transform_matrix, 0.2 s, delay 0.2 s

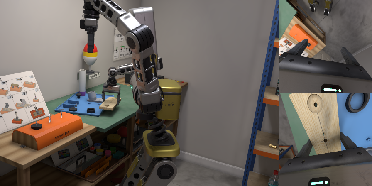R 200 -504 62, 1 1 -100, 96 -28 1, 89. L 308 147 514, 0 0 -100, 0 100 0, 110. Base. Camera 241 1430 696, -11 -95 -28, -99 10 7
right matrix: 0.285 0.959 0.007 0.200 0.959 -0.285 0.005 -0.504 0.007 0.006 -1.000 0.062; gripper: 0.089
left matrix: -1.000 0.001 -0.002 0.308 0.001 1.000 -0.002 0.147 0.002 -0.002 -1.000 0.514; gripper: 0.110
base: 0.000 0.000 0.000

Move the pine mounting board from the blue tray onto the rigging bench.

right matrix: 0.322 0.947 -0.001 0.142 0.947 -0.322 -0.002 -0.502 -0.002 -0.001 -1.000 0.034; gripper: 0.078
left matrix: -1.000 0.000 -0.001 0.308 0.000 1.000 -0.003 0.147 0.001 -0.003 -1.000 0.514
